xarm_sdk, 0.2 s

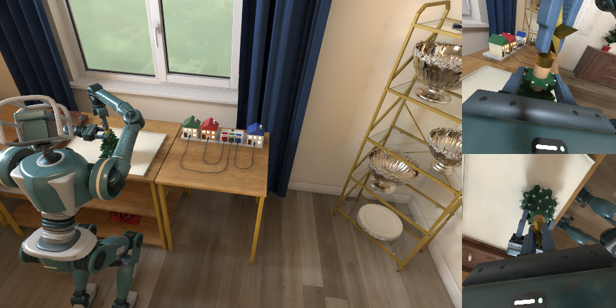R 480 28 255, 0 -1 -100, -75 -66 1, 12. L 481 28 192, 15 -99 -7, -99 -15 1, 58. Base. Camera -747 -815 1147, 77 8 -63, 14 -99 4
right.set_servo_cartesian([480.3, 27.8, 254.7, 179.4, -0.3, -48.6])
right.set_gripper_position(95)
left.set_servo_cartesian([480.6, 27.7, 192.2, 172.5, -85.7, -73.8])
left.set_gripper_position(446)
base.move(0.0, 0.0, 0.0)

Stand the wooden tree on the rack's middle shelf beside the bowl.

right.set_servo_cartesian([480.2, 29.3, 254.7, 179.4, -0.3, -55.6])
right.set_gripper_position(3)
left.set_servo_cartesian([481.7, 26.5, 189.7, 173.4, -85.3, -73.9])
left.set_gripper_position(356)
